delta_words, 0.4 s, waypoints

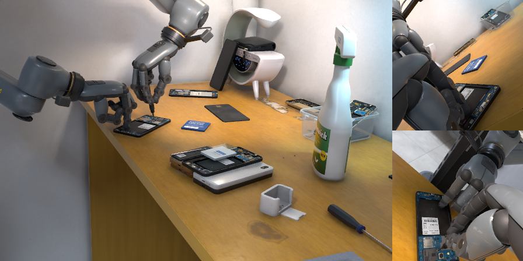R -91 315 1147, 0 100 0, -88 0 -47, 0, tips 21 41 122, 24 53 124, 6 57 124, -14 43 56. L -142 361 1090, 43 88 22, -77 48 -41, 0, tips 23 -44 81, 23 -39 120, 6 -44 75, -13 -40 67. Base. Camera 377, 1 32 95, 100 -4 0

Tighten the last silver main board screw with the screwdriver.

R right 1 down 2 tipaway 0t498520490i500494498m500482489r500500500 L left 1 down 7 away 2 tipleft 1t500500499i500504498m500500501r500500500 B500500500
